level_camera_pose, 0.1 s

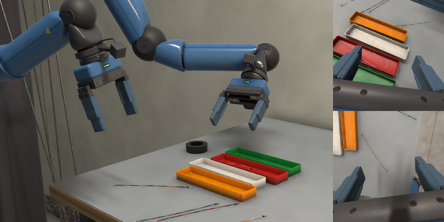R -121 287 1122, 28 96 -7, -57 10 -81, 94. L 145 358 1302, -47 57 -67, -82 0 57, 94. Base. Camera 466, -1 24 97, 100 5 0
R470572530528596493443510419094 L536590576453557433418500557094 B500500500

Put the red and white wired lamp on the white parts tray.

R470575530 L536593575
